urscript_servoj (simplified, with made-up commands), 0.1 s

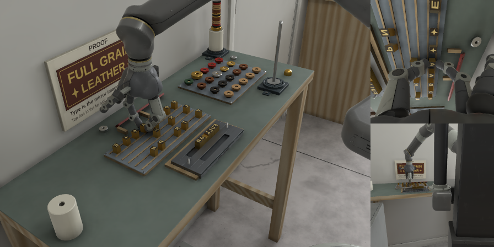R joints -35 48 10 75 -28 64 14, 580 438 40, 5 2 -100, 96 26 6, 13, tips 0 -19 176, 30 124 157, 0 17 178, -30 124 157. Torso joints 803. Base. Camera -170 885 631, 64 -51 -57, -64 -77 -3
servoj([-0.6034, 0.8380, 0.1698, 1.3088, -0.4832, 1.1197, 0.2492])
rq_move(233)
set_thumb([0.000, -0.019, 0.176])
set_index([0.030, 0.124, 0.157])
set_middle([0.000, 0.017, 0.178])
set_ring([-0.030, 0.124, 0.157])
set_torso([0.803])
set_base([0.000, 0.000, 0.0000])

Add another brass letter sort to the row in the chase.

rq_move(255)
set_thumb([0.000, -0.010, 0.172])
set_index([0.030, 0.118, 0.163])
set_middle([0.000, 0.003, 0.172])
set_ring([-0.030, 0.117, 0.163])
